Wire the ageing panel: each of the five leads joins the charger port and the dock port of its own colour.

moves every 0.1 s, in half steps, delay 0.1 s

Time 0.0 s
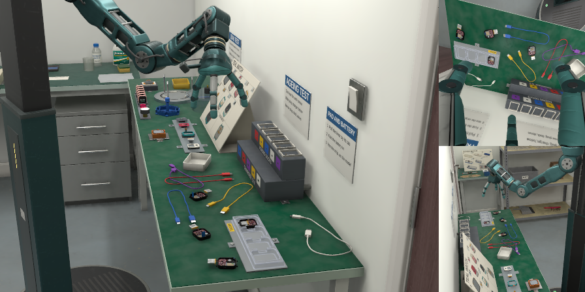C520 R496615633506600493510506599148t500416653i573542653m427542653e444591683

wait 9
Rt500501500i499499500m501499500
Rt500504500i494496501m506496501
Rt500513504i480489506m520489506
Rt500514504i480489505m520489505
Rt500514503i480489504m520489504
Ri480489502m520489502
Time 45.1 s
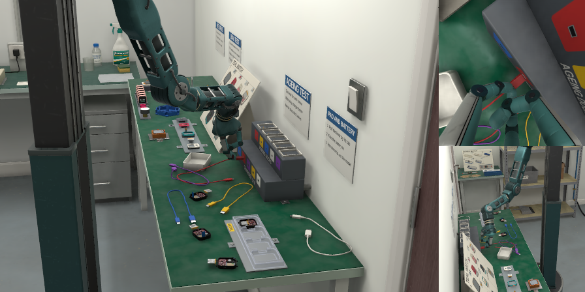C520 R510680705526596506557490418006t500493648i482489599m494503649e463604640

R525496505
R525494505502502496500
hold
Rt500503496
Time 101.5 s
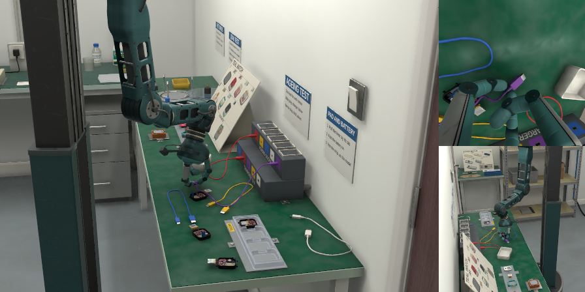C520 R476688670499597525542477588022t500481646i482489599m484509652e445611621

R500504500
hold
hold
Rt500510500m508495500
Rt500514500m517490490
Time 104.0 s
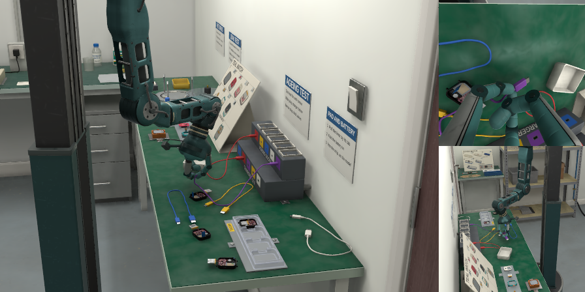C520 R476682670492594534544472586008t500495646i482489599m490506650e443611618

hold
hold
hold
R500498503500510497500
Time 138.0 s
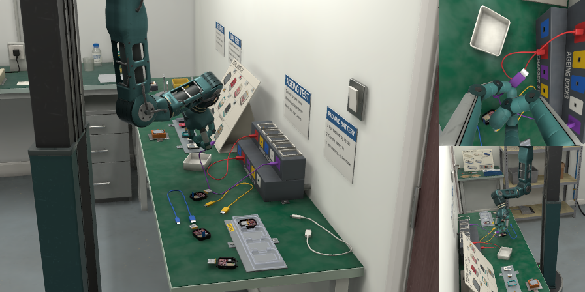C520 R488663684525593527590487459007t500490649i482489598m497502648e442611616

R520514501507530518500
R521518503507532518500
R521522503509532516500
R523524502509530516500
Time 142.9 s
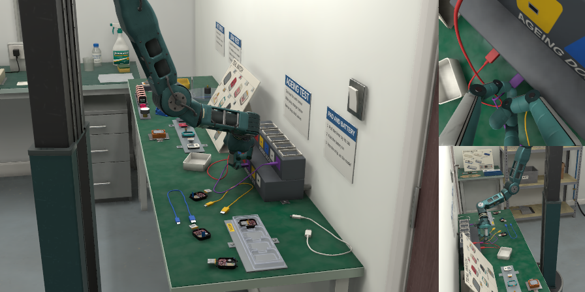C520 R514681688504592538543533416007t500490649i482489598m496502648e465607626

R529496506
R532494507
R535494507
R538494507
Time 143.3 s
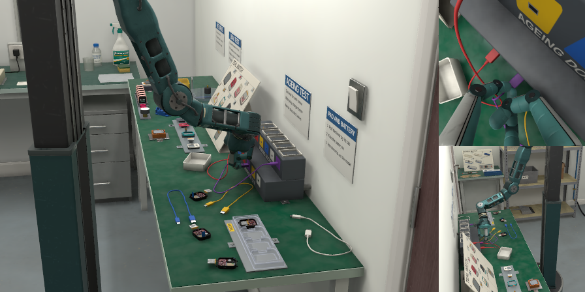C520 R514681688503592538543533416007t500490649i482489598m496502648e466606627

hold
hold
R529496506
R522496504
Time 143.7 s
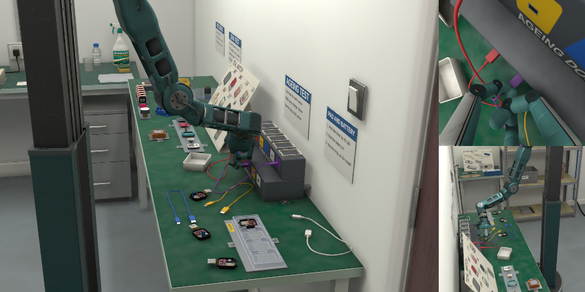C520 R514681688503592538543533416007t500490649i482489598m496502648e467606627

R514498504
R507498502
R503498500
R500500500
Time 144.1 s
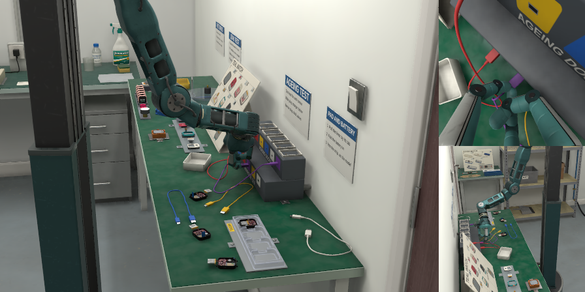C520 R514681688505592539543533416007t500490649i482489598m496502648e464607626

R500500500
hold
R500500500
hold
Rt500493500m495503502
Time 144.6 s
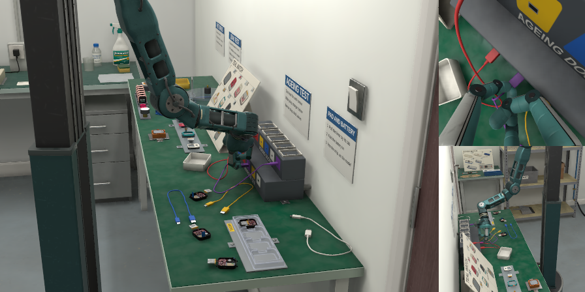C520 R514681688506592539543533416007t500490649i482489598m497502648e463608625

Rt500487501m489506503
Rt500487500
Rt500487500m488507503
Rt500499498m493504503
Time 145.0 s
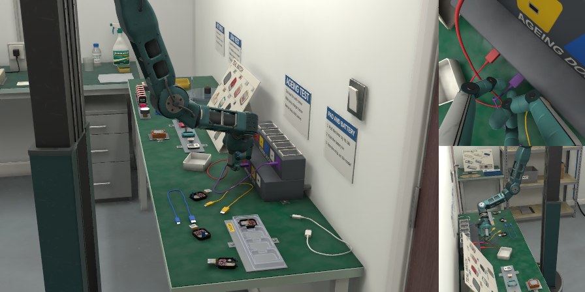C520 R513681688506592539543533416022t500478649i482489598m488507650e463608625

Rt500504498m497502502
Rt500507498m500500501
hold
hold
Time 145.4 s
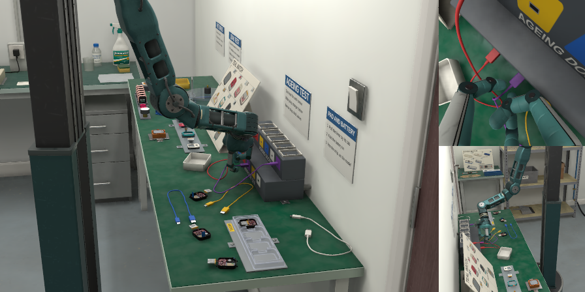C520 R513681688506592539543533416023t500480647i482489598m483510653e463608625

hold
R499494496
R498488491500502503500
R495482485
R494478481
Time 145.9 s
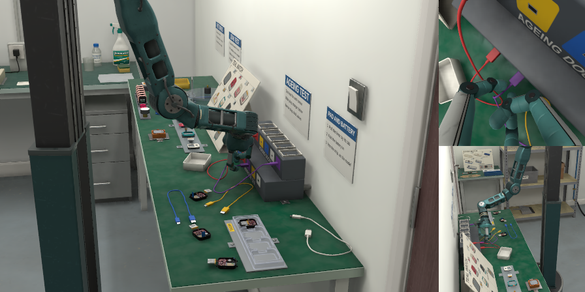C520 R513680688506592539542533416022t500481647i482489598m484509652e462608625

R492474478500498497500
R487470476500494494500
R483468478498488489500
R483470480498480483500
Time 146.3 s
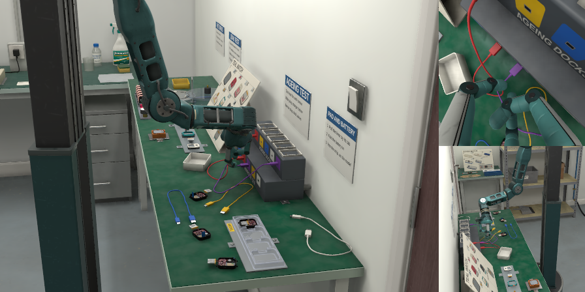C520 R511674683507592539544532416022t500481647i482489598m484509652e457609621

R483474483499476480500
R483476483499474480500
R481480485497472479500m501500500
R483480486499470477500
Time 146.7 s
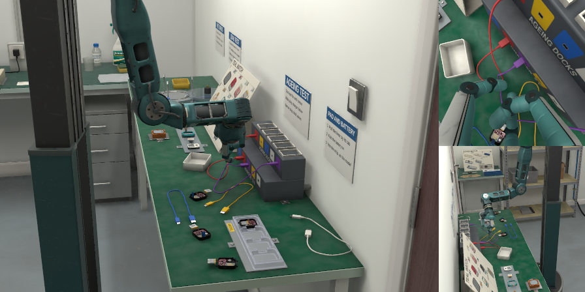C520 R508668679513591540561524425022t500481647i482489598m484509652e450611619

R481482487499470477500
R483486486499472477500
R482488489499472477500
R482488489499470477500
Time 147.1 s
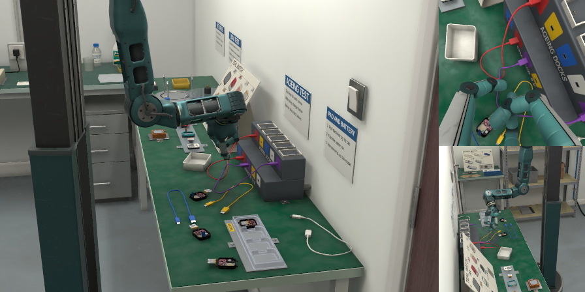C520 R504664676520588542579511440022t500481647i482489598m484509652e445611617

R482490489499470477500
R484490488499472477500
R482492489497472479500
R482494489499470480500
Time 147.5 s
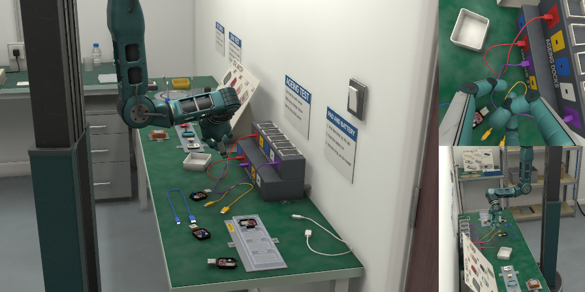C520 R500662674526585547591495459022t500481647i482489598m484509652e441611615

R482496489499470480500
R485496489499470477500
R485498489499470477500
R485498489499470480500
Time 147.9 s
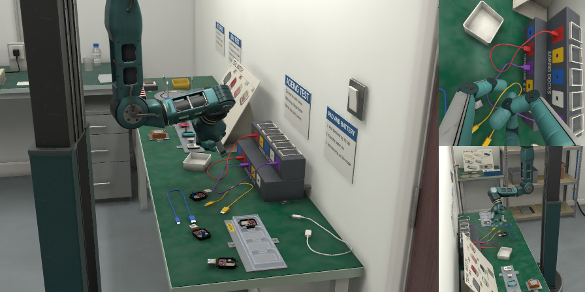C520 R497661671528581552596480480022t500481647i482489598m484509652e436611613

R485500486499470480500
R487502488499470480500
R487504488499470480500
R487504488499468480500
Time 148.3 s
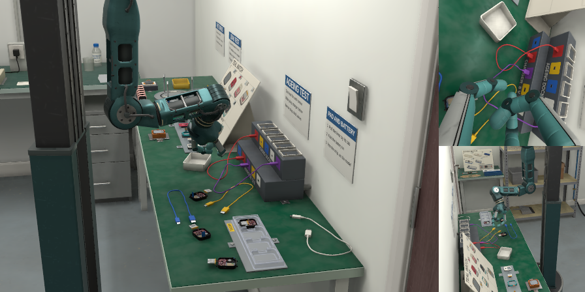C520 R494660669528577558594465502022t500481647i482489598m485509652e433611612

R488504486497468481500
R488504486497468481500
R488506486497468481500
R490506485496468483500
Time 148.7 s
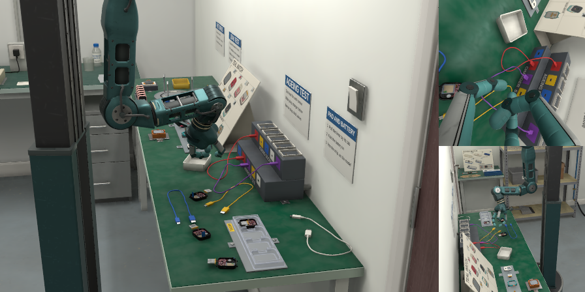C520 R491661666524574563584452524022t500481647i482489598m485509652e430611611

R491506484497468484500
R491506484497466484500
R491506484495466485500
R494506484497466487500
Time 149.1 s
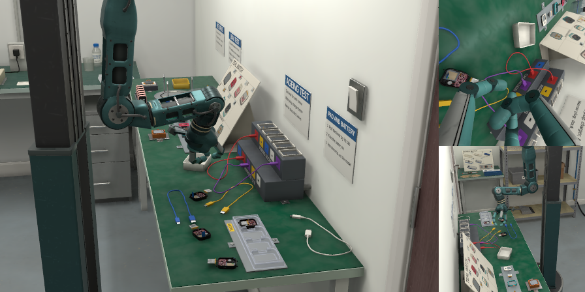C520 R488663663517573567569443545022t500481647i482489598m485509652e428611610

R496506483495468488500
R497504484495470488500
R497502487495476491500
R498502491498482494500
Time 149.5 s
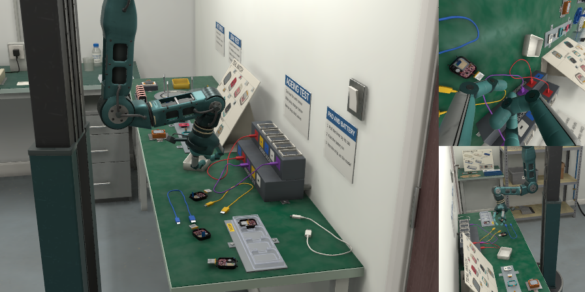C520 R487664659507574567550439561022t500481647i482489598m485509652e429611611

R499502496499490496500
hold
hold
hold
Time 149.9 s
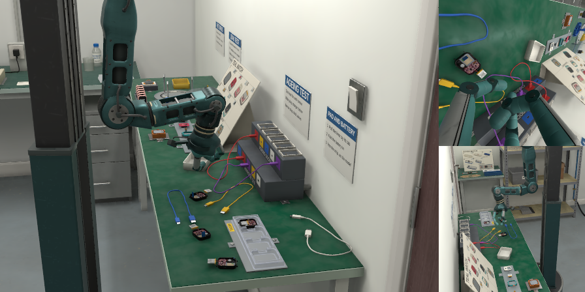C520 R486664658504574567543438566022t500481647i482489598m485509652e429611611

R499500496499492498500
R498502489496482495500
R498504486495474494500
R498504483493468492500
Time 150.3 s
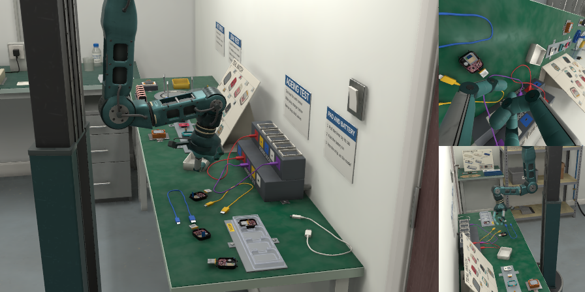C520 R486664656500576566535439571022t500481647i482489598m485509652e429611611

R500504482493466492500
R501506480493466492500
R503506482493464492500
R503506482492464491500
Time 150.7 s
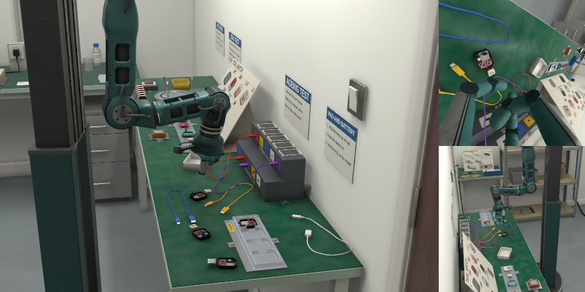C520 R486666652488579561513441580022t500481647i482489598m485509652e431611612

R503506482492466491500
R504506483492466494500
R507508483492466494500
R507508483492464494500
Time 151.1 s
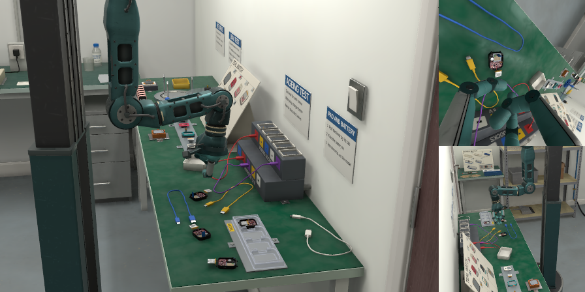C520 R486667648477583551488445583022t500481647i482489598m485509652e434611612

R508508485492464494500
R508510485492466494500
R511512485492466494500
R512512487492466494500
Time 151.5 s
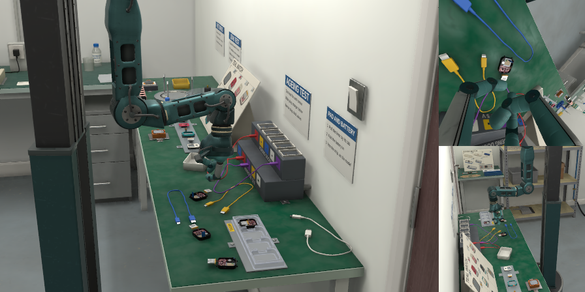C520 R488669644469587539464451579022t500481647i482489598m485509652e437611613

R514512488490466495500
R515512490490466495500
R515512493492468494500
R513512494493470495500
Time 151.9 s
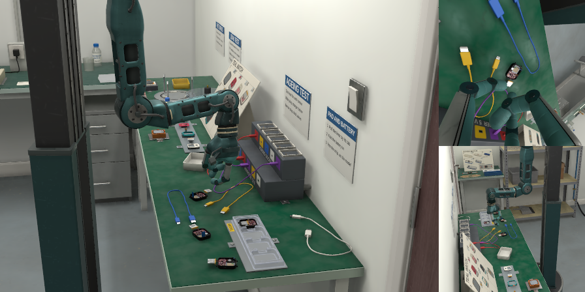C520 R491672641464590525442458570022t500481647i482489598m485509652e440611614

R512514495492472497500
R513512494493474495500
R513510497495476497500
R511510498495478497500
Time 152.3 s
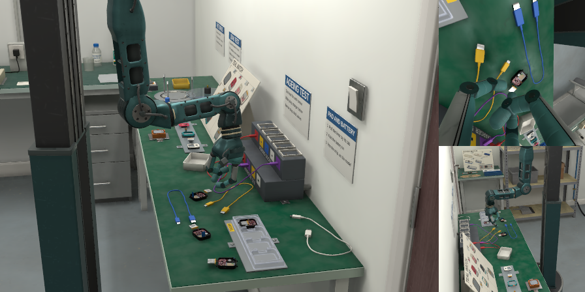C520 R493675640463592512428463559022t500481647i482489598m485509652e442611615

R511512498495480497500
R511510498495480497500
R510508499496482498500
R508508501497484497500
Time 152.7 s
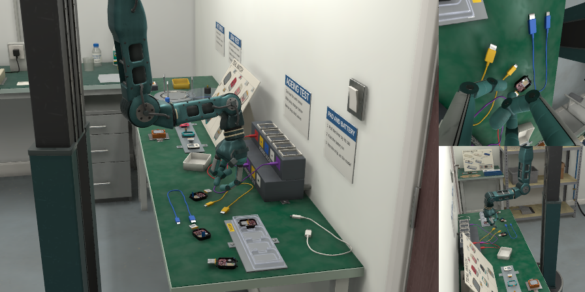C520 R496677639464593503419467548022t500481647i482489598m485509652e444611616

R508508501497484497500
R508508501496486498500
R508506501496488498500
R506506500496488498500
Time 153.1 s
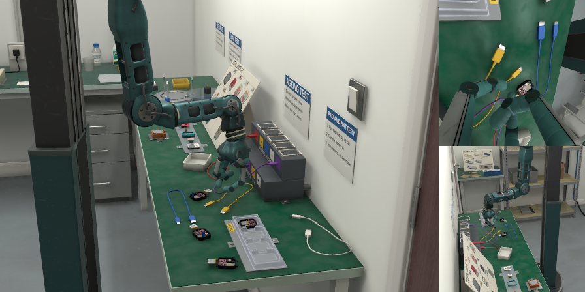C520 R498679639465594496413469539022t500481647i482489598m485509652e445611617

R506506500497488497500
R506506500499490498500
R504504499499490498500
R506504500499490498500
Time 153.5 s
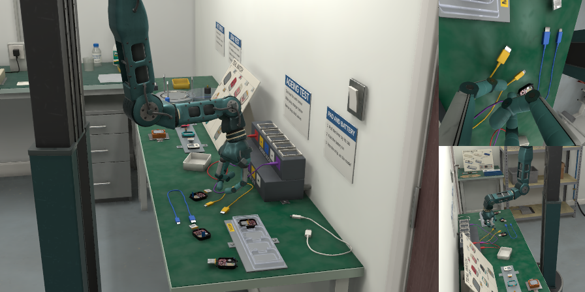C520 R499680639466594491410471533022t500481647i482489598m485509652e446611618

R506504500497492500500
R506504500497492500500
hold
hold
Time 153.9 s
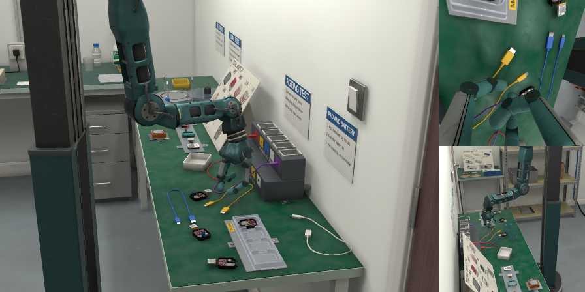C520 R500681639468594488408472527022t500481647i482489598m485509652e446611618

hold
R484508500500500497500
R469518498
R463524497
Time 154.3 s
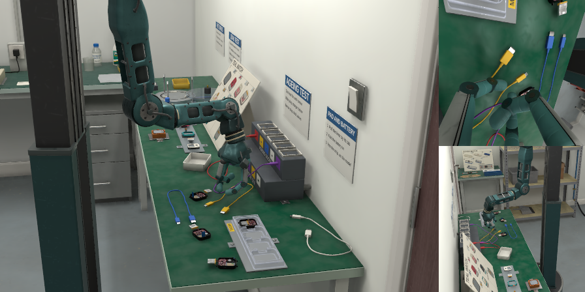C520 R498682639469594488408473527022t500481647i482489598m485509652e445611618

R466524498
R477522498
R492522499
R500520500
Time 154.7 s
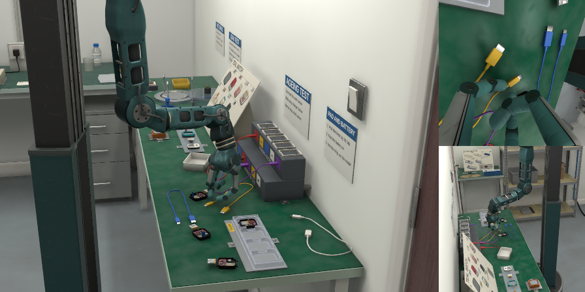C520 R492687639469594488408473527022t500481647i482489598m485509652e441611615

R500516500
R500512500
R502512499499502498500
Rm497502503
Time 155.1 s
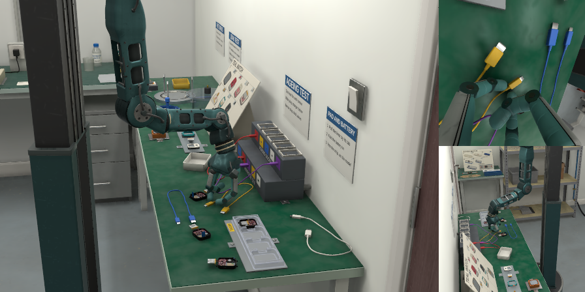C520 R492690639469594488408473527021t500481647i482489598m486508651e441611615

Rm497502504
hold
hold
Rt500512500m498501504
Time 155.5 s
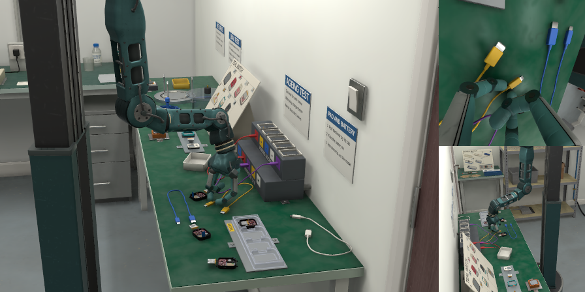C520 R492689639469594488408473527020t500481647i482489598m487508651e441611616

Rt500513499m515491492
Rt500511500m516491490
R503512495
Rt500505498m511494492
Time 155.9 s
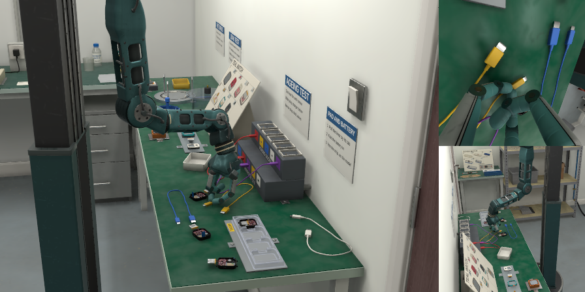C520 R492690639469594488408473528008t500492647i482489598m493504648e442611616

Rt500508494m512493491
Rm513493491
Rt500509494m514492490
Rt500510493m514492490
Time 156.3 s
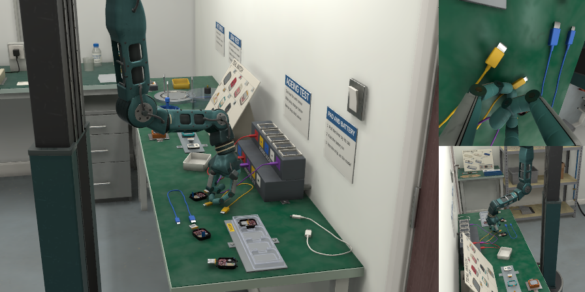C520 R492691639469594488408474528007t500493646i482489598m494504647e442611616

Rt500511492m514492489
Rt500512492
hold
hold
R500498497
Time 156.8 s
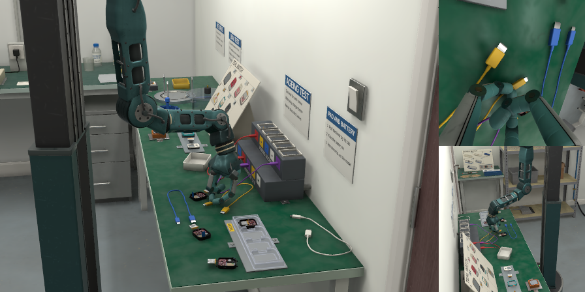C520 R492691639469594488408474528007t500493646i482489598m494504647e442611616

R500492497
R499484498
R500476500
R500468500
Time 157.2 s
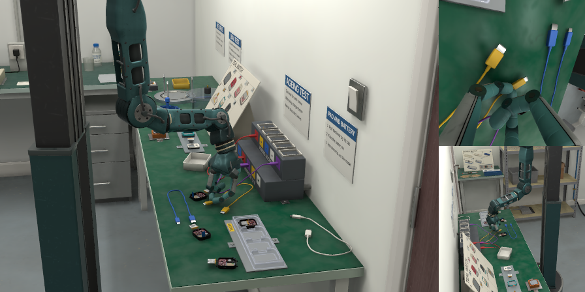C520 R492689638469594488408473528007t500493646i482489598m494504647e441611615

R498464501
R498466501
R500472500
R502484499
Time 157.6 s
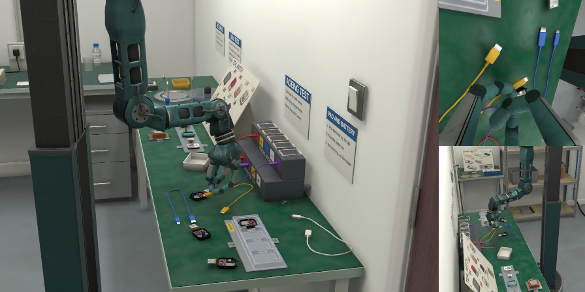C520 R492682639469594488408474528007t500493646i482489598m494504647e440611614

hold
R500500500
hold
hold
R497490497507506502500
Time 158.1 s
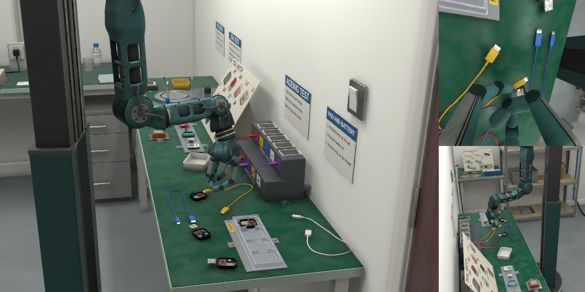C520 R492680638469594487408473528007t500493646i482489598m494504647e439611614

R496480495511516504500
R493472492515522505500
R493466492518526506500
R493464492519528507500
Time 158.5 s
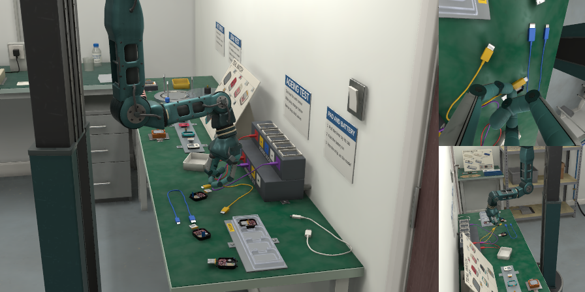C520 R491675638466594500412468536007t500493646i482489598m494504647e438611613

R496462495521528509500
R499462498521528509500
R500464500521528509500
R500466503521528509500
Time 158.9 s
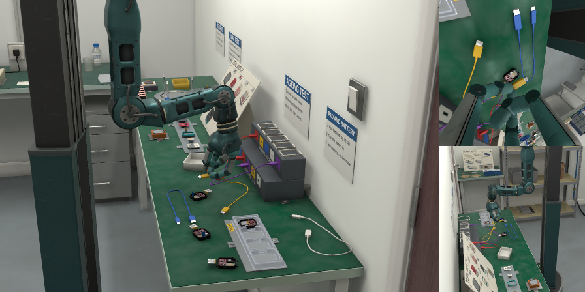C520 R490667638463590522424457548007t500493646i482489598m494504647e436611613

R501464504522528507500
R504464507522528507500
R505466506522528510500
R507466508522528510500
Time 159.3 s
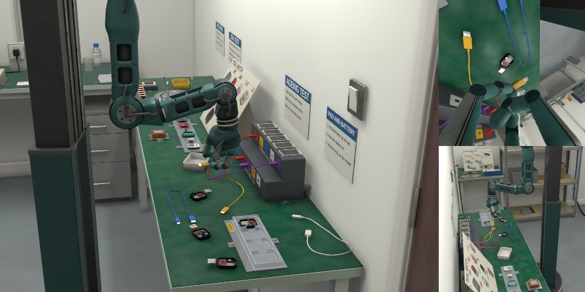C520 R491659639465583544437444555007t500493646i482489598m494504647e435611614

R508466509522528507500
R506466510522528507500
R506468510523528509500
R508468512523528509500
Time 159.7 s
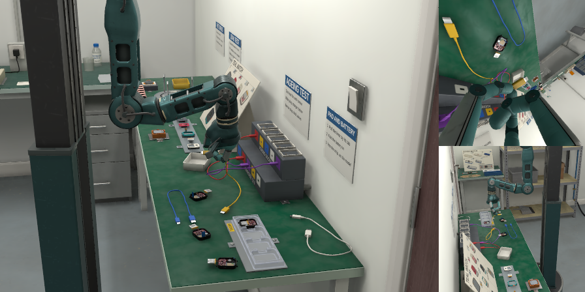C520 R493651642472572564453432556007t500493646i482489598m494504647e436611614

R509466511521528509500
R509466511521528509500
R510468512523528509500
R508468512523528509500
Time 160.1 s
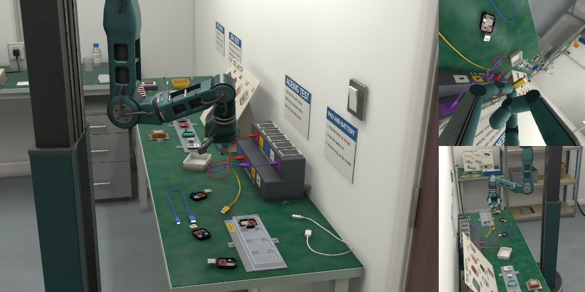C520 R495643645484558580469420552007t500493646i482489598m494504647e435611615

R508466512522528510500
R509466511522526510500
R510468512522526510500
R510468512522528510500
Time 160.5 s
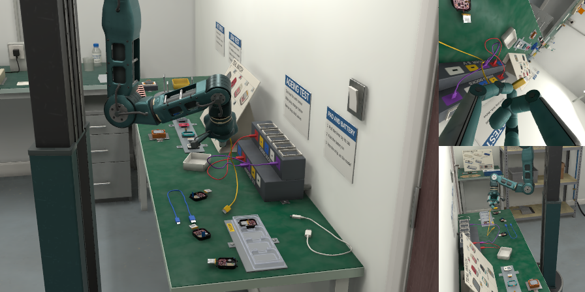C520 R497636648498543590485411542007t500493646i482489598m494504647e434611615

R510468512522528513500
R510466512522526513500
R511466509520526514500
R511468509519526515500
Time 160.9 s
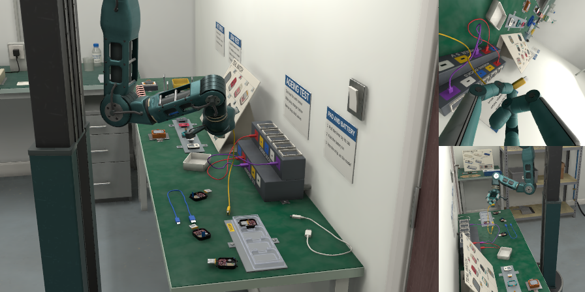C520 R500628651514529595501404529007t500493646i482489598m494504647e431611616

R511468509519526515500
R511470509519526518500
R512470508517526520500
R511472509516526521500
